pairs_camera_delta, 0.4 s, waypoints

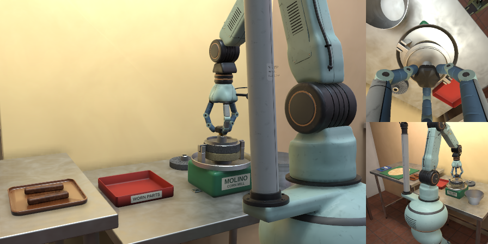R 129 22 1193, -1 98 18, -79 10 -61, 41, tips 0 -28 146, 25 14 146, -25 14 146. Base. Camera 1232, 1 -98 -18

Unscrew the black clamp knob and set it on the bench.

position x=-1 y=-3 z=-1 rotation rx=+0.4 ry=-53.3 rz=-9.6 grip=-15 thumb thumb_x=+0 thumb_y=+26 thumb_z=-13 index index_x=-33 index_y=-18 index_z=-21 middle middle_x=+32 middle_y=-17 middle_z=-20 | base forward=+0 left=+0 turn_left=+0.0
